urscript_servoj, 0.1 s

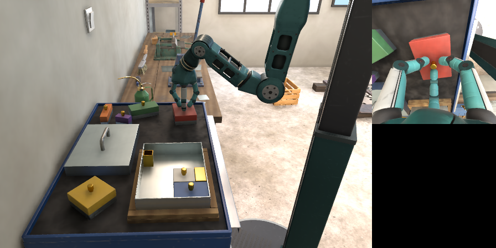R joints -15 -2 127 -13 -88 -163, 399 61 1017, 0 0 -100, -99 10 0, 24, tips 0 -20 152, 18 10 152, -18 10 153. Torso joints 832. Base. Camera -39 927 1485, 39 -78 -49, -89 -45 0
servoj([-0.2655, -0.0327, 2.2250, -0.2320, -1.5272, -2.8456])
rq_move(213)
set_thumb([0.000, -0.020, 0.152])
set_index([0.018, 0.010, 0.152])
set_middle([-0.018, 0.010, 0.153])
set_torso([0.832])
set_base([0.000, 0.000, 0.0000])

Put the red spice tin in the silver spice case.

rq_move(230)
set_thumb([0.000, -0.015, 0.152])
set_index([0.014, 0.008, 0.152])
set_middle([-0.013, 0.007, 0.153])
set_base([0.000, 0.000, -0.0002])
